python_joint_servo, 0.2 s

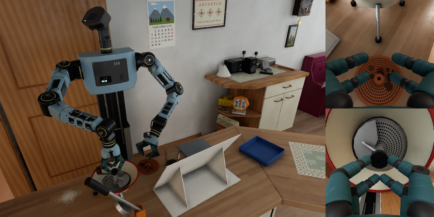R joints 74 26 -91 73 78 -78 141, 537 -122 1059, 0 0 -100, -3 -100 0, 25, tips 18 -21 131, 19 20 131, -19 7 127, -19 -8 127. L joints 12 40 -50 102 -128 33 -113, 439 55 980, 39 -64 -66, -85 -52 0, 32, tips 19 25 109, 19 -24 109, -19 -24 109, -19 25 109. Torso joints 933. Base. Camera 1368 -198 1765, -83 34 -45, 40 92 -4
right.servo_j([1.284, 0.447, -1.584, 1.278, 1.361, -1.363, 2.458])
right.gripper.move(0.025)
right.move_thumb(0.018, -0.021, 0.131)
right.move_index(0.019, 0.020, 0.131)
right.move_middle(-0.019, 0.007, 0.127)
right.move_ring(-0.019, -0.008, 0.127)
left.servo_j([0.209, 0.701, -0.873, 1.781, -2.227, 0.571, -1.980])
left.gripper.move(0.032)
left.move_thumb(0.019, 0.025, 0.109)
left.move_index(0.019, -0.024, 0.109)
left.move_middle(-0.019, -0.024, 0.109)
left.move_ring(-0.019, 0.025, 0.109)
torso.move(0.933)
base.move(0.000, 0.000, 0.000)

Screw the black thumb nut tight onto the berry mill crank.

right.servo_j([1.280, 0.432, -1.581, 1.269, 1.356, -1.364, 2.725])
right.gripper.move(0.010)
right.move_thumb(0.018, -0.014, 0.129)
right.move_index(0.019, 0.005, 0.126)
right.move_ring(-0.019, -0.007, 0.127)
left.servo_j([0.209, 0.700, -0.874, 1.779, -2.226, 0.570, -1.982])
left.move_middle(-0.019, -0.025, 0.109)
left.move_ring(-0.019, 0.024, 0.109)
